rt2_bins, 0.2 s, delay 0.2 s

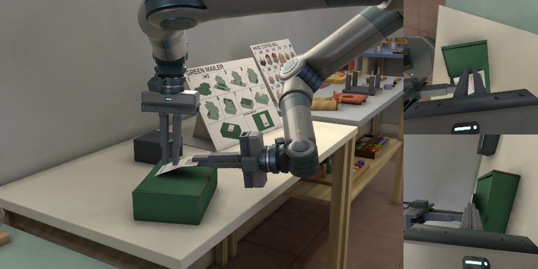R 596 52 887, 99 9 -12, -11 -3 -99, 0. L 640 116 907, 3 1 -100, 98 20 3, 14. Base. Camera 130 1098 1278, 38 -88 -27, -92 -40 -2

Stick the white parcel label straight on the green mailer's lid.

0 128 128 127 128 128 128 255 130 120 116 128 128 128 228 128 128 128
